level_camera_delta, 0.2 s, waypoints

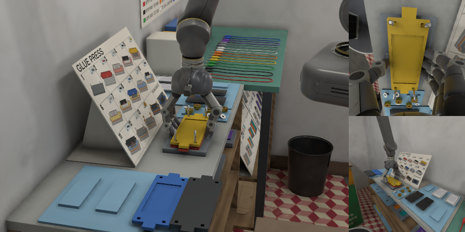R 42 575 1275, -2 100 0, -97 -2 22, 78, tips 0 -54 176, 30 48 178, 0 48 178, -30 48 178. Base. Camera 616, 0 39 92, 100 1 0

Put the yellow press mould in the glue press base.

R500487500500500500507t500496500i500506500m500505500r500506500 B500500500
